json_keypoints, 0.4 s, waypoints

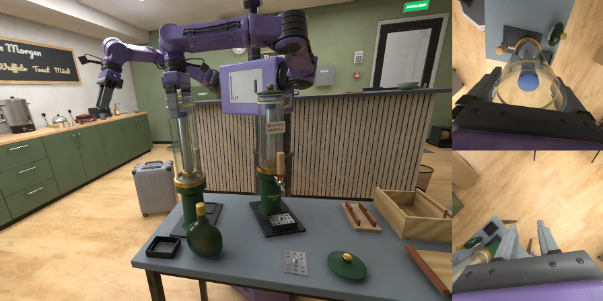R 674 -246 472, 42 1 -91, 0 -100 -1, 36. L 536 55 433, 0 0 -100, 85 53 0, 92. Base. Camera 924 621 498, -69 -67 -29, -68 73 -7
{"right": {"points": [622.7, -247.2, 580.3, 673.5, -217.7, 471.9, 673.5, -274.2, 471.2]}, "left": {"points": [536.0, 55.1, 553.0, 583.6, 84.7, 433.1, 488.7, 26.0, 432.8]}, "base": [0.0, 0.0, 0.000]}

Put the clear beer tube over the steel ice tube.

{"right": {"points": [622.5, -247.5, 580.3, 673.3, -218.0, 472.0, 673.3, -274.4, 471.3]}, "left": {"points": [536.7, 54.7, 546.9, 581.5, 83.0, 427.0, 491.7, 27.5, 426.9]}}
